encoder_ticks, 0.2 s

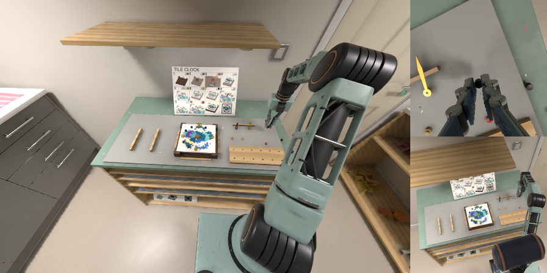R joints 27 44 12 78 -10 59 -3, 589 -195 935, 0 -1 -100, -16 -99 1, 11. Torso joints 358. Base. Camera -2 140 1491, 65 4 -76, 6 -100 0
2352,2554,2187,2930,1930,2717,2010,11,358,0,0,2048

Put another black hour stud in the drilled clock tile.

2313,2478,2191,3041,1938,2687,2063,7,358,0,0,2048
